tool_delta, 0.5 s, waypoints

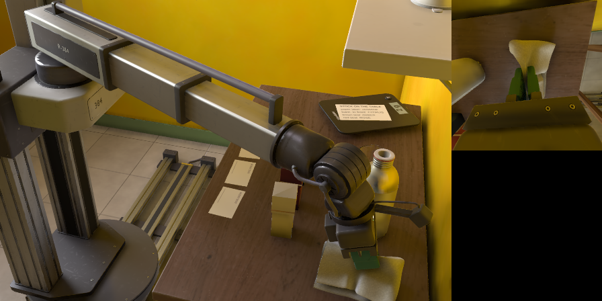R 233 621 586, 34 94 -6, -20 1 -98, 8. Base. Camera 680, 0 57 82, 100 0 0

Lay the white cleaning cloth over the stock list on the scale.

R543499380500499500497 B500500500
